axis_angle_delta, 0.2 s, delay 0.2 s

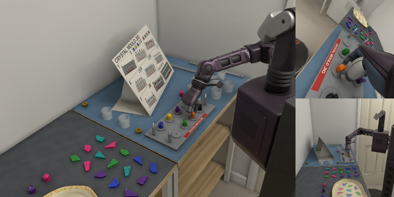R 397 33 35, 0 0 -100, -32 95 0, 8, tips 12 24 104, 14 51 106, 6 38 52, -9 36 47, -18 35 43. Base. Camera -375 555 759, 76 -32 -57, -42 -90 -6

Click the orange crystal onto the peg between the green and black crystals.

position: 0.0 -0.1 0.2; gripper: 1.5; thumb: 0.0 -0.4 0.0; index: -0.1 0.7 -0.1; middle: 0.0 -0.1 0.5; ring: 0.0 -0.1 0.3; little: 0.0 -0.1 0.3
base: 0.0 0.0 0.0
